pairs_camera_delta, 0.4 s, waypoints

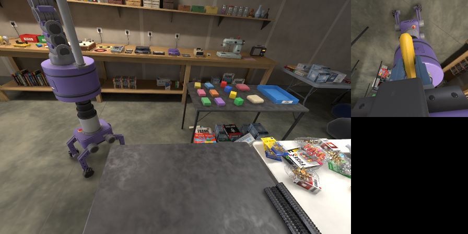R -1020 -422 790, 6 69 72, -75 -44 49, 24. Base. Camera 725, 8 -80 -60

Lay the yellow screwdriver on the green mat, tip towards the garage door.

position x=+1 y=+1 z=-1 rotation rx=+0.1 ry=+0.0 rz=+0.0 grip=-24 | base forward=+121 left=+48 turn_left=+2.1
